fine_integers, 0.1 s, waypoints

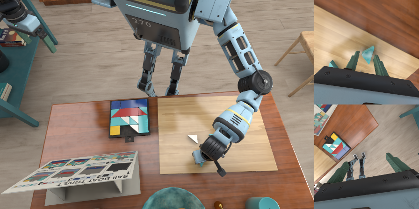R 461 -294 408, 0 0 -100, 0 -100 0, 110. L 521 432 37, -1 1 -100, 63 -78 -1, 42. Camera 748 328 918, -40 -20 -89, -41 91 -2
46122,-29359,40773,-31404,-12,-8,11000,52147,43218,3747,-29525,-10372,62,4243

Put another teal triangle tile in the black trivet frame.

46116,-29341,40778,-31404,-17,-8,11000,52024,43194,3048,-29529,-10553,27,4243
